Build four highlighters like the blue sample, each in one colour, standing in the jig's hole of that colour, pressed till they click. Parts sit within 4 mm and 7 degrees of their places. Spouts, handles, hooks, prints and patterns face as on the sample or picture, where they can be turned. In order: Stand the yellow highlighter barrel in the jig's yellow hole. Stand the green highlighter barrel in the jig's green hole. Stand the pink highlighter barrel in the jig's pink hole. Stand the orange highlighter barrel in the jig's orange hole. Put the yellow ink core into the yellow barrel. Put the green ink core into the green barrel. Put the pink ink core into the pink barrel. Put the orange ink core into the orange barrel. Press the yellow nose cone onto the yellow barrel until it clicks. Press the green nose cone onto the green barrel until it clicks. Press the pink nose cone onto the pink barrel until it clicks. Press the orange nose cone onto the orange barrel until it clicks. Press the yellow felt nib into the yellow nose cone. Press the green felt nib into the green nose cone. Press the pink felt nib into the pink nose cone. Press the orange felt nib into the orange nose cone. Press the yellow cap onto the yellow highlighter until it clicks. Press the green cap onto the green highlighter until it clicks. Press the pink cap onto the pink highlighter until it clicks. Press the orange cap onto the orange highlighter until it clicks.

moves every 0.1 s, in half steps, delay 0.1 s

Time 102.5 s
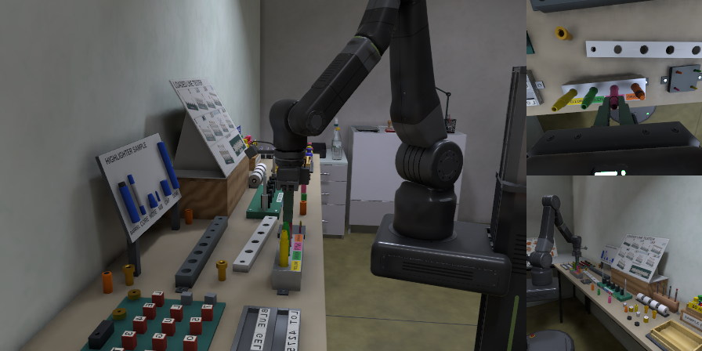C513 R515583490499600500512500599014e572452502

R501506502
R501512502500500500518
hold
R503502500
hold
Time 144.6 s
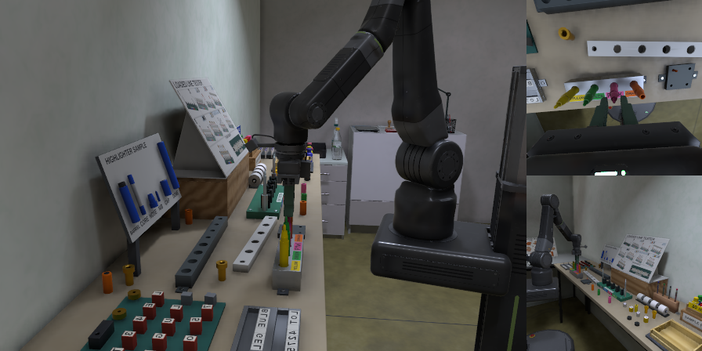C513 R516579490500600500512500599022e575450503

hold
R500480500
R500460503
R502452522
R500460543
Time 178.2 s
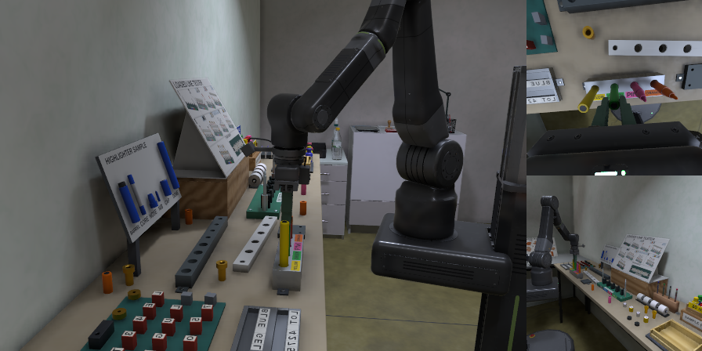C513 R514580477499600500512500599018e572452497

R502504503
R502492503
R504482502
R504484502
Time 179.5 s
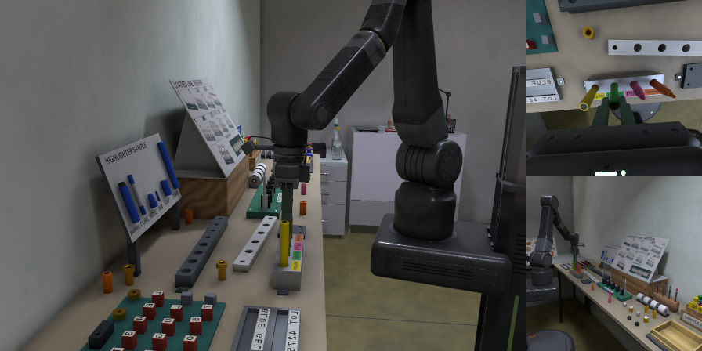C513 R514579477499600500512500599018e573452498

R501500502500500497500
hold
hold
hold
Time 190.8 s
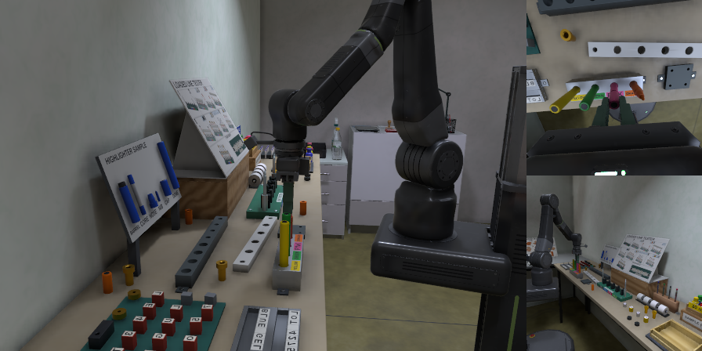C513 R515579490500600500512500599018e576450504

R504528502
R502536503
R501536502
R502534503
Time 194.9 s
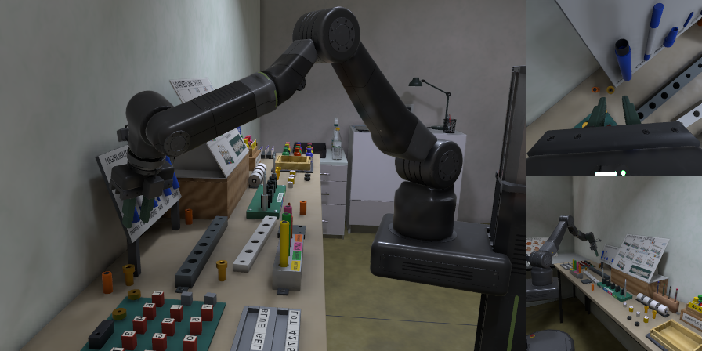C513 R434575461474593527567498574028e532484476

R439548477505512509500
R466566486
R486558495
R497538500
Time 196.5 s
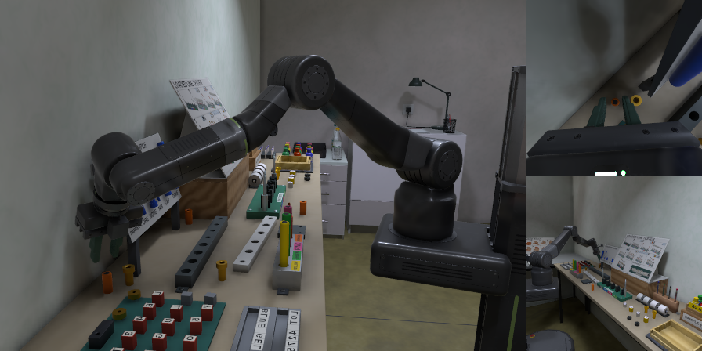C513 R422591456471591531573500568028e520505469

R504528502
R503540500
R503542500
R504538502
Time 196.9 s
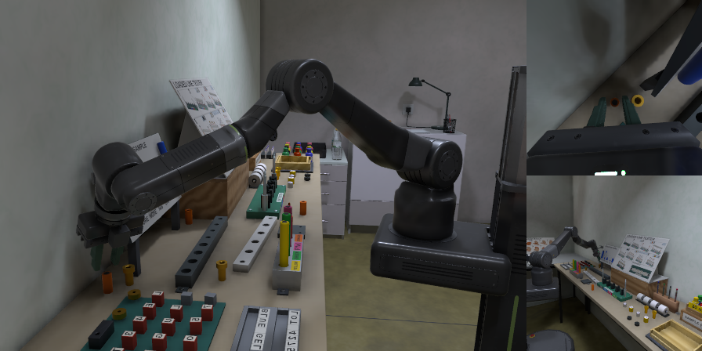C513 R422596456471591531573500568028e518508468

R504528502
R501514502
R501504502
hold
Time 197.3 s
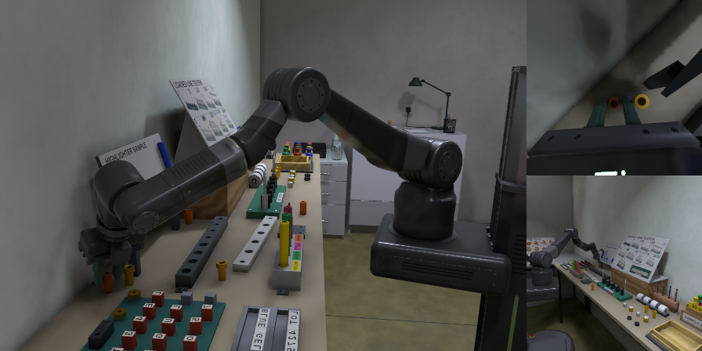C513 R422603456471591531573499568028e517511467

R503496500498500501472
hold
hold
hold
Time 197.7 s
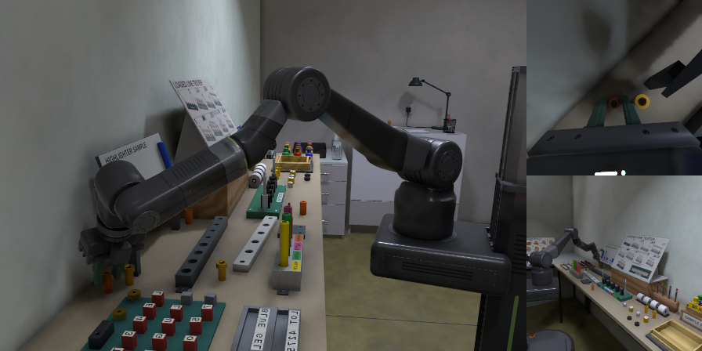C513 R422603456471591531573500568028e517511467

hold
hold
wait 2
R503480500
R503456500
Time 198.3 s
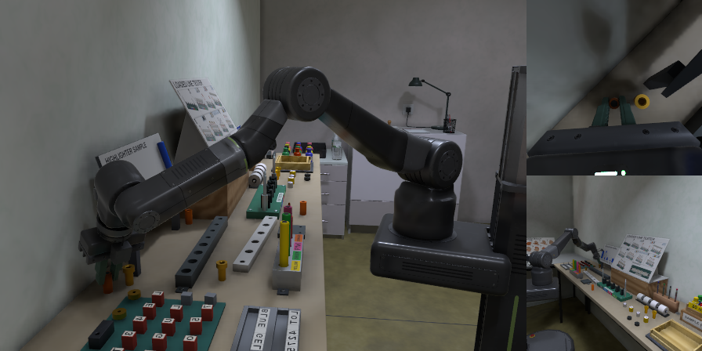C513 R422603456471591531573500568018e517511467

R504426502
R508406504
R530406509500496500500
R558418516502492499500
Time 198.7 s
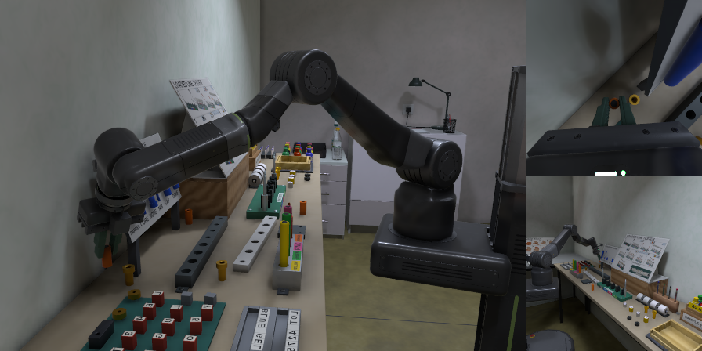C513 R424586457471591530573501569018e521503469

R584444523502486499500
R599472526500482500500
R606486532500480500500
R604488536500480500500
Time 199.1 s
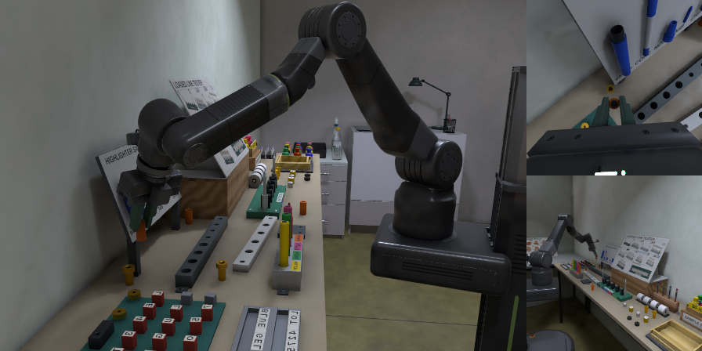C513 R442576462467590527564500577018e534482475

R603488541500480500500
R601486545500478497500
R599486549500478497500
R596486552500480500500
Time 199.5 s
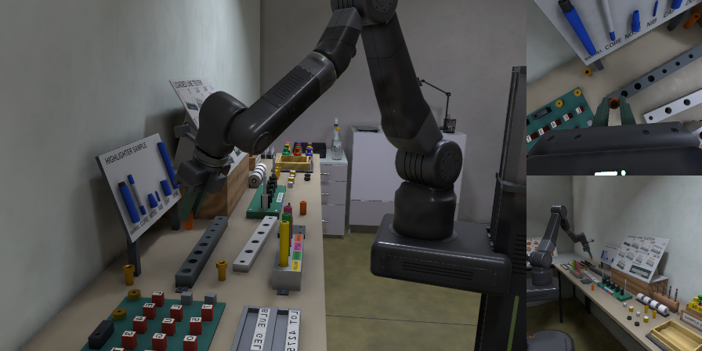C513 R464574471463591521550500587018e551465484

R594484556500480500500
R592484560502480499500
R592484560500480497500
R591484561499480498500
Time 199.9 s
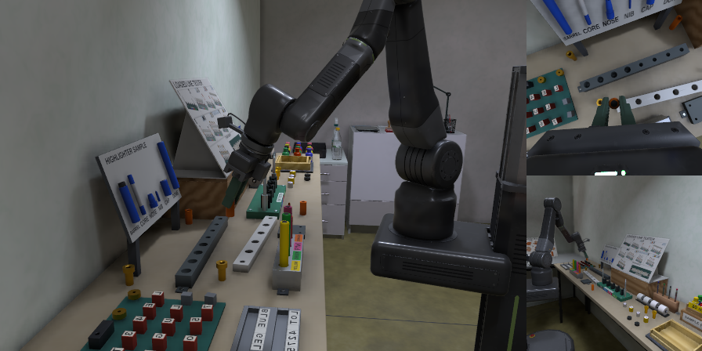C513 R485571483460590515536500593018e567454495

R591482561500480500500
R590482559500480500500
R586484558500480500500
R577488554502482499500
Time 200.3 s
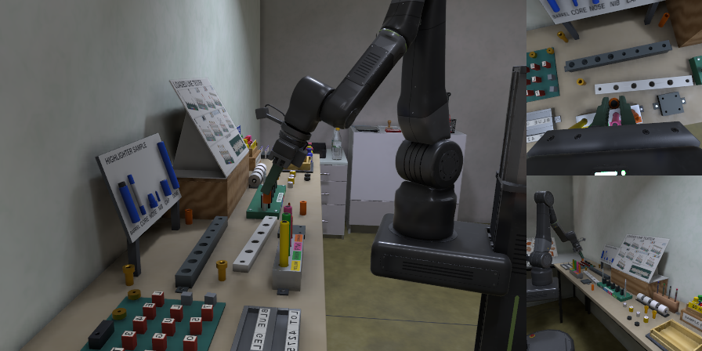C513 R505567496458590508520501598018e586447508

R556498540502488499500
R533506523500494500500
R513506510
R502502503
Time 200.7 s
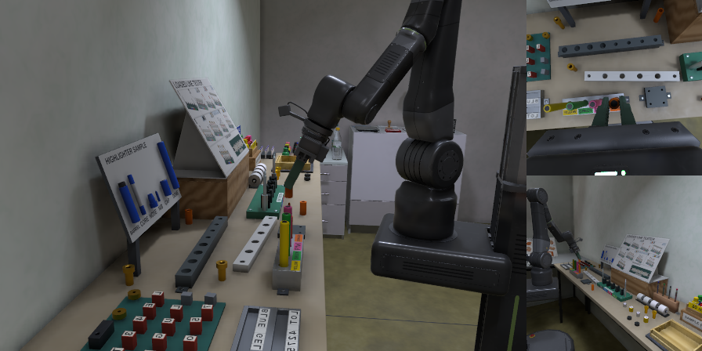C513 R516567503457590505512500599018e599446516

hold
hold
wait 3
R497502500
hold
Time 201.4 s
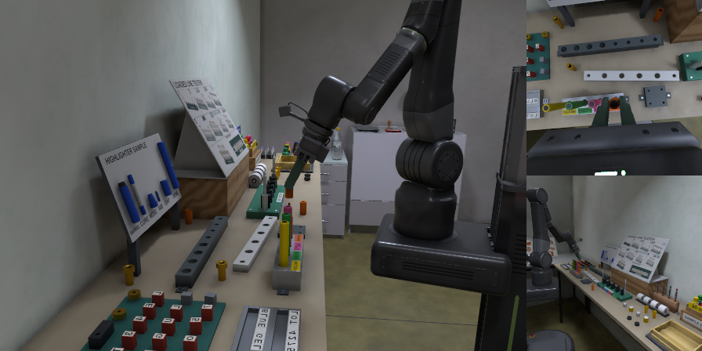C513 R516567503458590505513500599018e599446516

hold
hold
R502510503
R504522502
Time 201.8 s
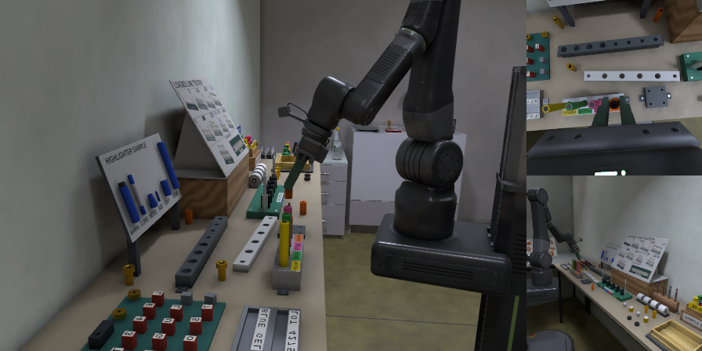C513 R516568503458590505513500599018e598446515

R503532500
R501536502
R501536502
R500534500
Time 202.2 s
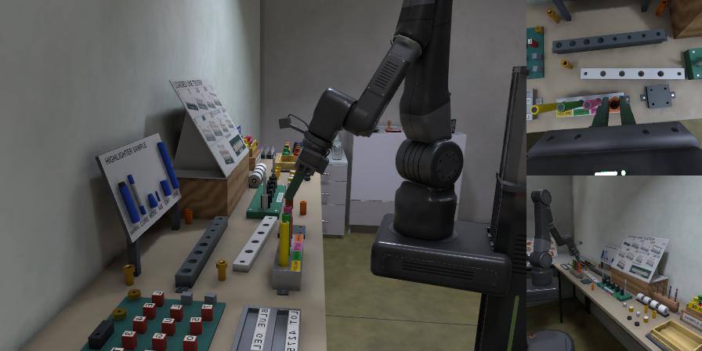C513 R516574504458590505513500599018e592446513

R498530501500498500500
R501528502
R501526502
R501534502
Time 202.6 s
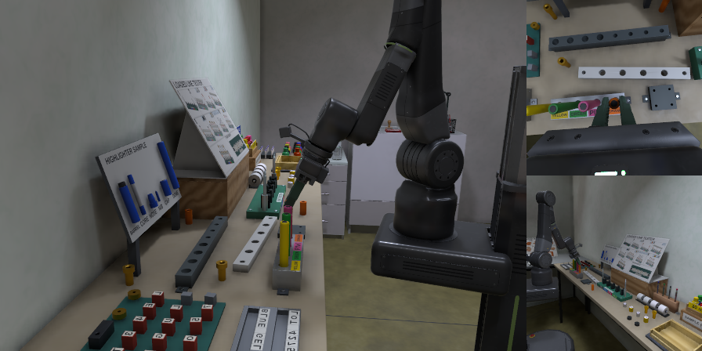C513 R516579503456590505512500599018e584447511

R501536502
R498530501
R497502500500500500500
hold
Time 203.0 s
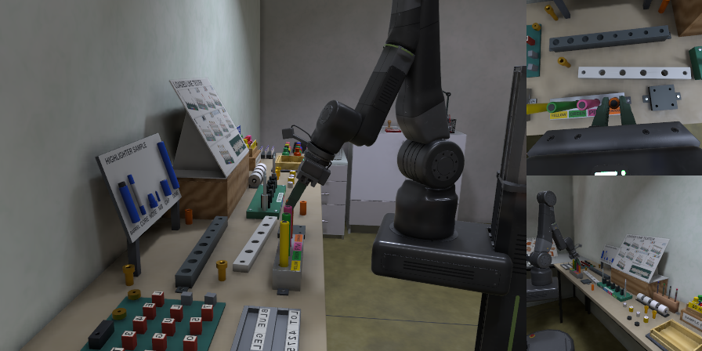C513 R516579504454589505512500599018e582448512

R496504501
hold
hold
R497500500
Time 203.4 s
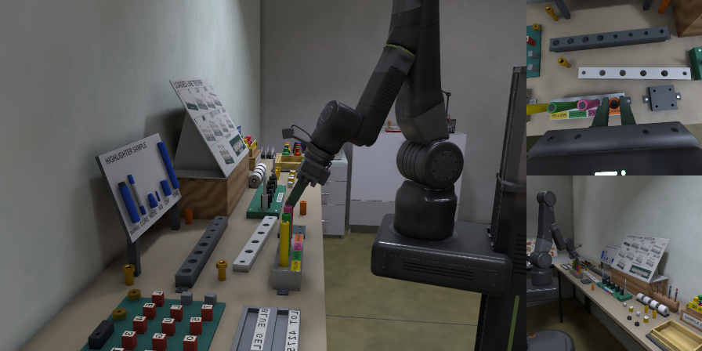C513 R516579503454589505512500599018e583448512

R497498500
hold
R498498501
R497496502
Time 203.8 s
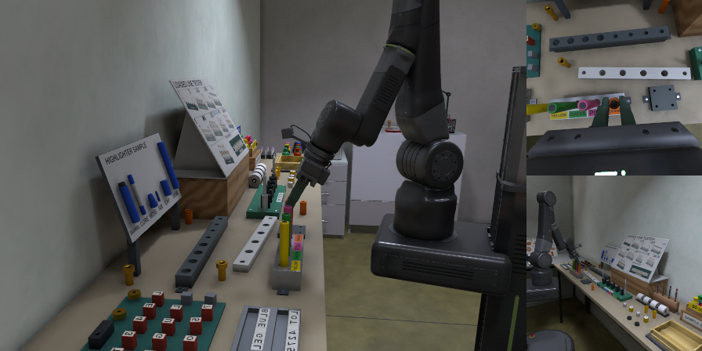C513 R516579503454589505512500599018e583448512

R491486505502500499500
R491480505502502496500
R502482499501500494500
R506488498500500497500
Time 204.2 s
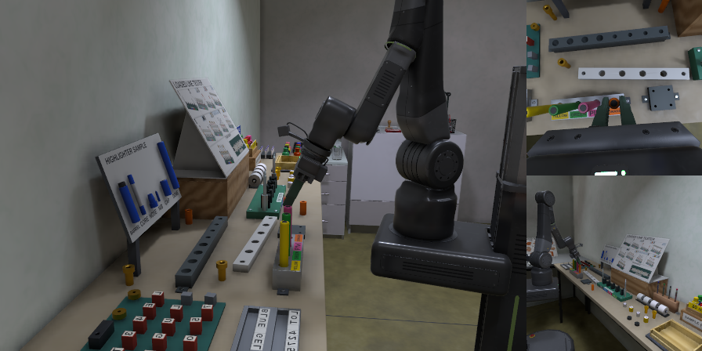C513 R515578504457590505512500599018e585447511

R504496499
hold
hold
hold
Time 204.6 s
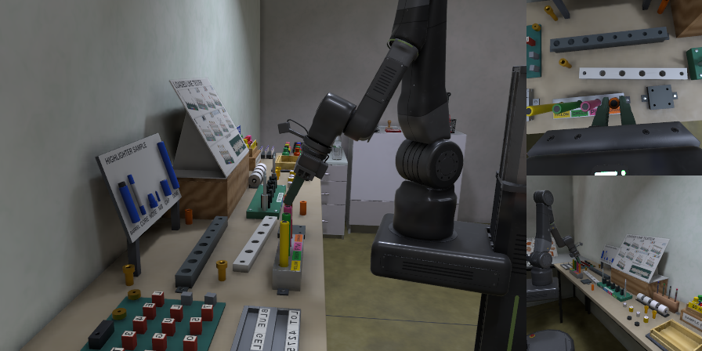C513 R515576503458590505512500599018e588447511

R503508500
R503514500499500498516
R503514500
hold
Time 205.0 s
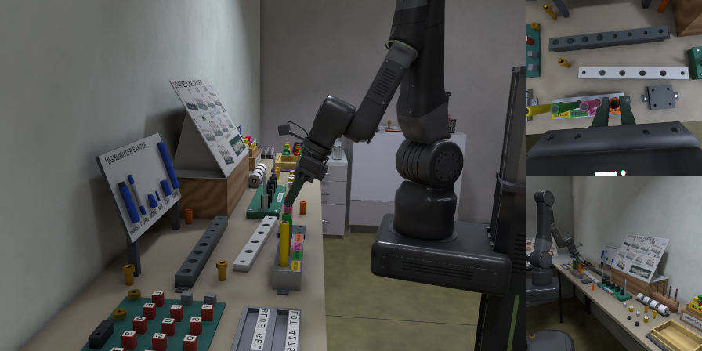C513 R515578504458590505512500599018e586447511

hold
hold
hold
hold
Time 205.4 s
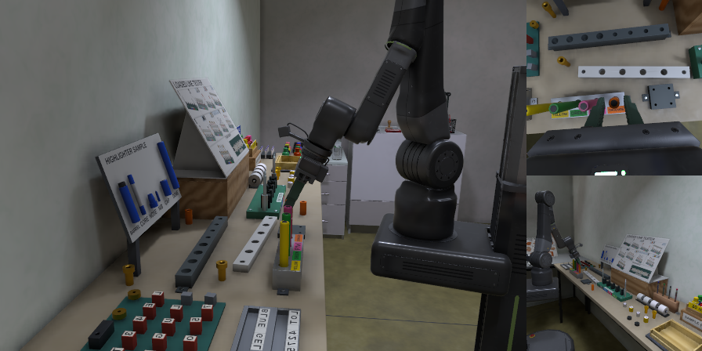C513 R516578503458591505512500599034e586447511

hold
R497486505502500496500
R500476503501500492500
R506474498497500487500
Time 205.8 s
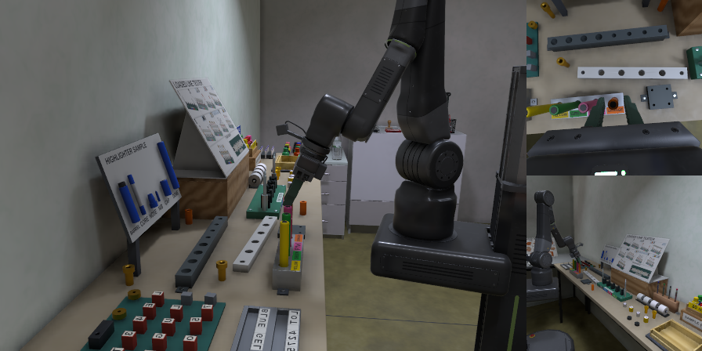C513 R515576504460591506512499599034e587447511

R506460498498500481500
R505438493498500471500
R507428479494500464500
R503430462495500461500
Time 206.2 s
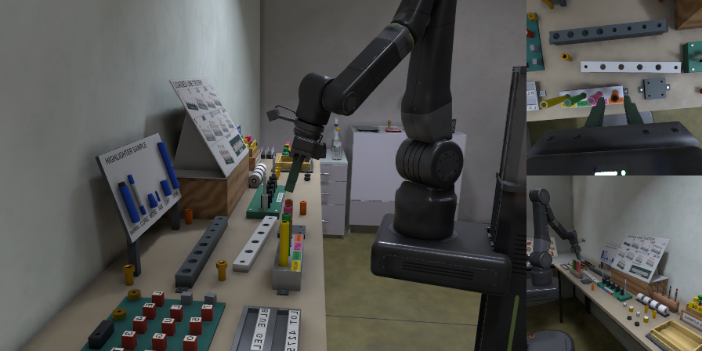C513 R517566502476597503512500599034e595446514

R500442457497500467500
R497460464497500474500
R498476478498500484500
R498490491499500493500
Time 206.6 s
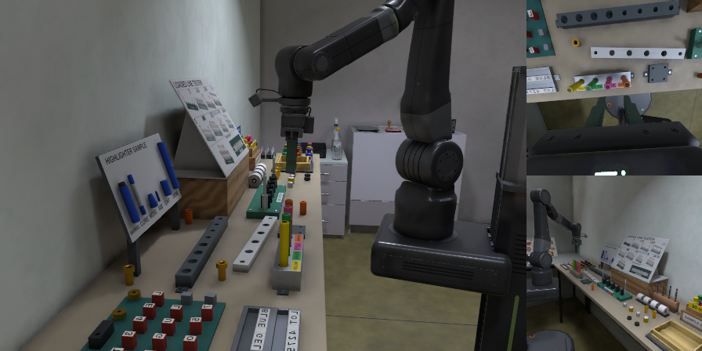C513 R517555494498600500512500599034e594446513

R502498499
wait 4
R500500503
hold
hold
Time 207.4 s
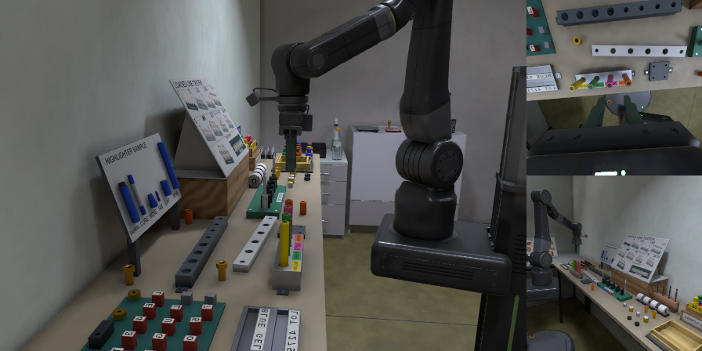C513 R517554493500600500512500599034e592446513

R501500502
hold
hold
hold
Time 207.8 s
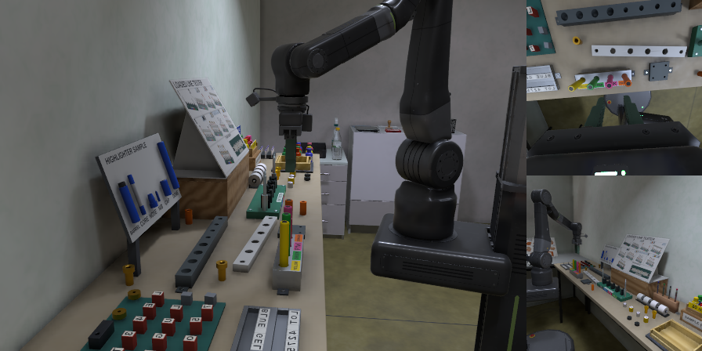C513 R517554494500600500512500599034e592446513

hold
hold
hold
hold
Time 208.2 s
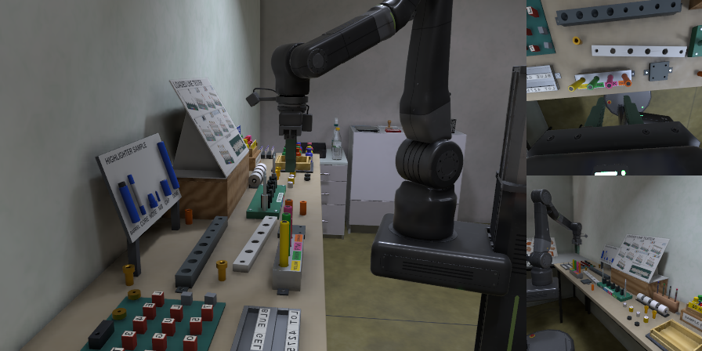C513 R517554494500600500512500599034e592446513

done
